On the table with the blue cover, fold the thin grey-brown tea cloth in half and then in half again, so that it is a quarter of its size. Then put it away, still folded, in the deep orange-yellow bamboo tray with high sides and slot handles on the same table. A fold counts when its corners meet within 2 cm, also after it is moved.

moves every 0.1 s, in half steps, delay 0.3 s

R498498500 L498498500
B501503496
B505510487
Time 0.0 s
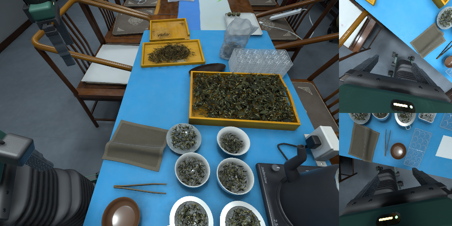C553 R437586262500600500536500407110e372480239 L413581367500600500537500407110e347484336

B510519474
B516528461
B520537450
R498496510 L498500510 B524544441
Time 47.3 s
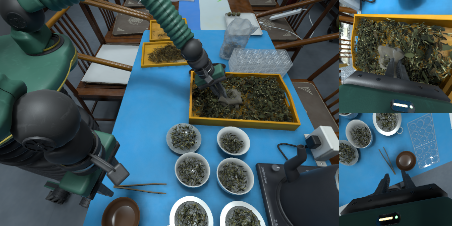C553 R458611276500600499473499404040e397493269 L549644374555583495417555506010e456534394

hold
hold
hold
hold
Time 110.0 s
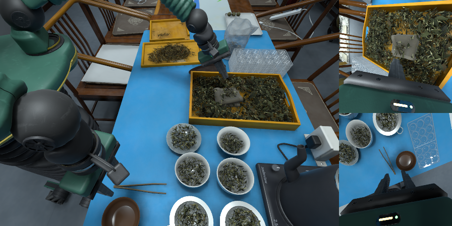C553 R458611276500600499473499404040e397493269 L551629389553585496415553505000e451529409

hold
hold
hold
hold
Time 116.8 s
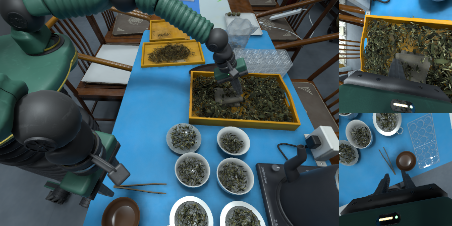C553 R458611276500600499473499404040e397493269 L565639373551586496414551506000e459551393

L498508489500500500500
L496506489
L496504489
L496500489
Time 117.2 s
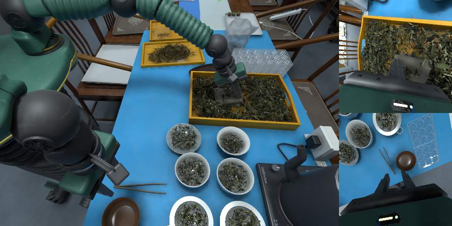C553 R458611276500600499473499404040e397493269 L565642371551586496414551506000e459554391

L496496489
L496496489
hold
hold
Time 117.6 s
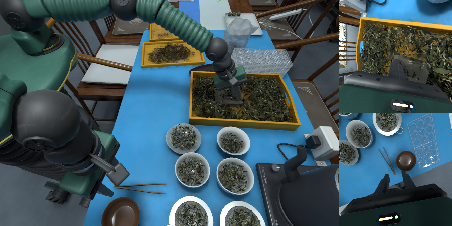C553 R458611276500600499473499404040e397493269 L565643369551586496414551506000e460554390

hold
hold
hold
L496496501
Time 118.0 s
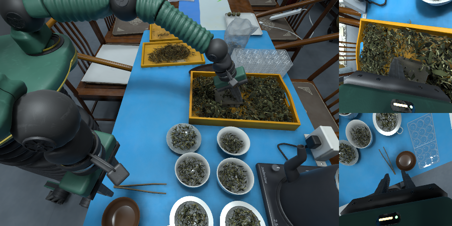C553 R458611276500600499473499404040e397493269 L565643368551586496414551506000e460554390

hold
hold
hold
hold
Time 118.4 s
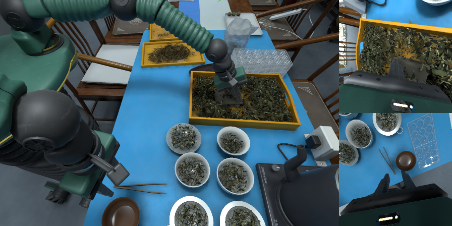C553 R458611276500600499473499404040e397493269 L565643368551586496414551506000e460554390

hold
L496496499
hold
hold
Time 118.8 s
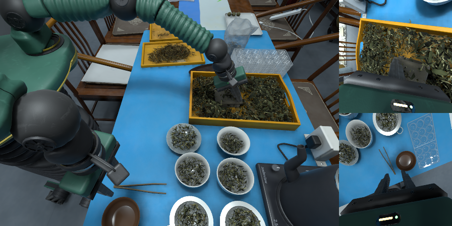C553 R458611276500600499473499404040e397493269 L565643368551586496414551506000e460554390

hold
hold
hold
hold
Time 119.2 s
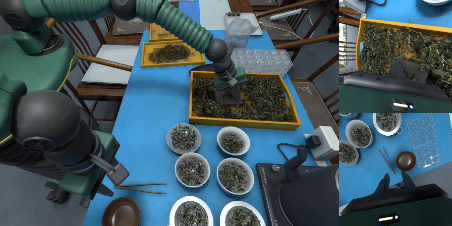C553 R458611276500600499473499404040e397493269 L565643368551586496414551506000e460554390

hold
hold
hold
hold
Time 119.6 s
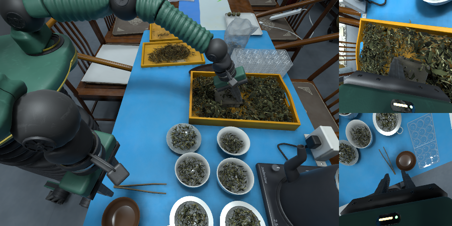C553 R458611276500600499473499404040e397493269 L565643368551586496414551506000e460554390

hold
hold
hold
hold
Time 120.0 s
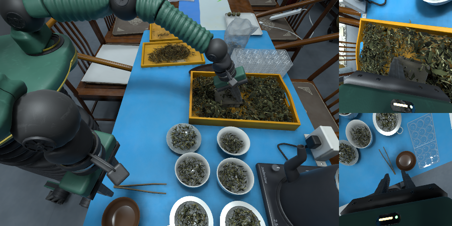C553 R458611276500600499473499404040e397493269 L565643368551586496414551506000e460554390

hold
hold
hold
hold
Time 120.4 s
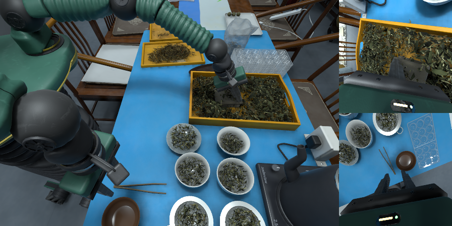C553 R458611276500600499473499404040e397493269 L565643368551586496414551506000e460554390

hold
hold
hold
hold
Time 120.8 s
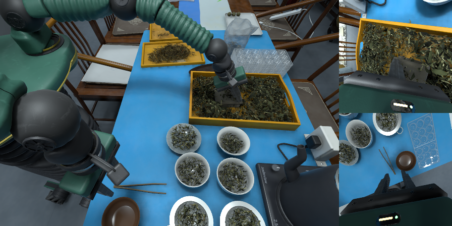C553 R458611276500600499473499404040e397493269 L565643368551586496414551506000e460554390

hold
hold
hold
hold
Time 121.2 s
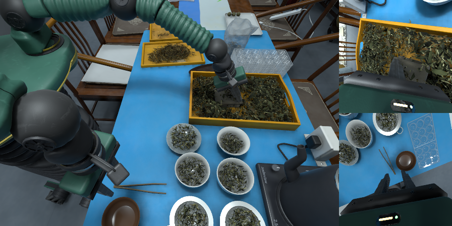C553 R458611276500600499473499404040e397493269 L565643368551586496414551506000e460554390

hold
hold
hold
hold
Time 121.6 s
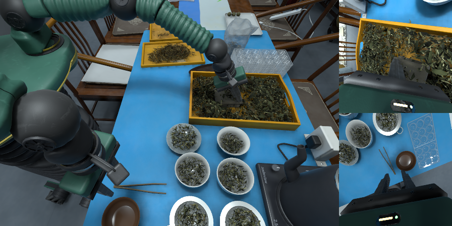C553 R458611276500600499473499404040e397493269 L565643368551586496414551506000e460554390

hold
hold
hold
hold
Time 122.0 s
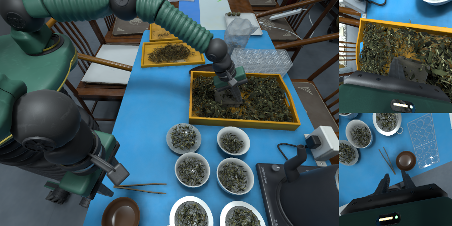C553 R458611276500600499473499404040e397493269 L565643368551586496414551506000e460554390

hold
hold
hold
hold
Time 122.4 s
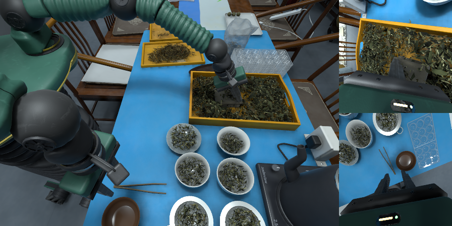C553 R458611276500600499473499404040e397493269 L565643368551586496414551506000e460554390

hold
hold
hold
hold
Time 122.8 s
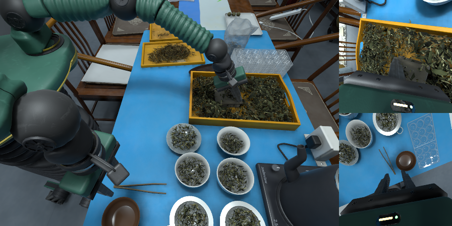C553 R458611276500600499473499404040e397493269 L565643368551586496414551506000e460554390

hold
hold
hold
hold
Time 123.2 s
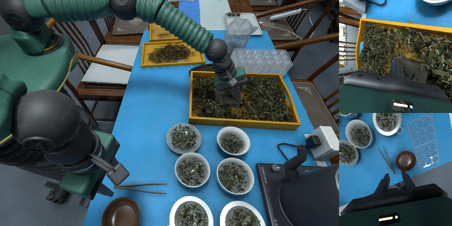C553 R458611276500600499473499404040e397493269 L565643368551586496414551506000e460554390

L496494497
L497492493
L496490491
L496488491
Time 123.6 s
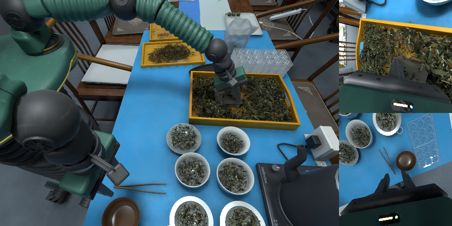C553 R458611276500600499473499404040e397493269 L565643368551586496414551506000e460554390

L497486493
L495484495
L494480499
L491474506
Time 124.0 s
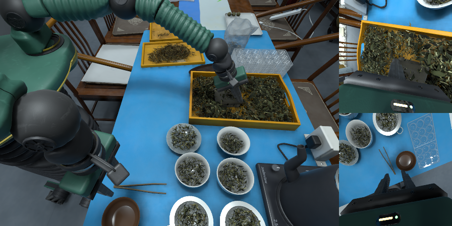C553 R458611276500600499473499404040e397493269 L565641367551586496414551506000e460553389

L472466527501500504500
L453464552500500508500
L442472570500500510500
L439486572500500510500e477460567
